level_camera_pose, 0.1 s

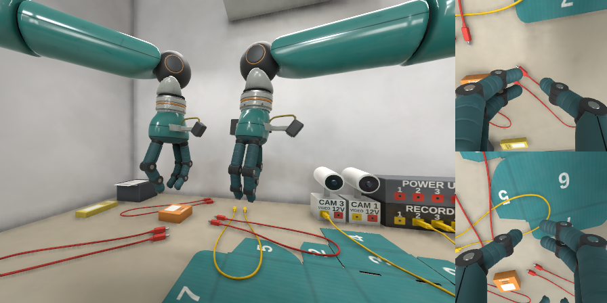R 40 72 286, -8 100 1, -44 -2 -90, 21, tips 0 -19 146, 12 18 146, -12 19 146. L -128 68 323, -6 100 4, -43 1 -90, 20, tips 0 19 145, 12 -18 147, -12 -18 147. Base. Head 7 0. Camera 1064, 0 0 100, 100 0 0
R510518322492600501456498410021t500500500i500500500m500500500 L468517331494600504457501410020t500500500i500500500m500500500 B500500500 E500500

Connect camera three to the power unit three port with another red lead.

R510518321492600501456498410021 L468517331493600504457501410021 B507515503
